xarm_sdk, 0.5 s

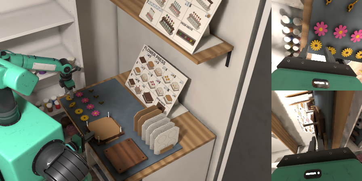R 506 129 41, 100 -3 -8, -8 2 -100, 8. L 644 465 55, 0 0 -100, -25 -97 0, 54. Base. Camera -283 -822 1366, 59 49 -64, 64 -77 0
right.set_servo_cartesian([506.2, 129.1, 40.6, -94.4, 1.0, -92.0])
right.set_gripper_position(58)
left.set_servo_cartesian([643.9, 464.6, 55.4, 179.8, -0.3, -14.7])
left.set_gripper_position(421)
base.move(0.0, 0.0, 0.0)

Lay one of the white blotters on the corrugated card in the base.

right.set_servo_cartesian([486.7, 124.5, 93.3, -97.7, -13.3, -90.9])
right.set_gripper_position(68)
left.set_servo_cartesian([643.6, 464.5, 55.6, 179.8, -0.3, -14.7])
base.move(-0.2, 0.0, 0.0)
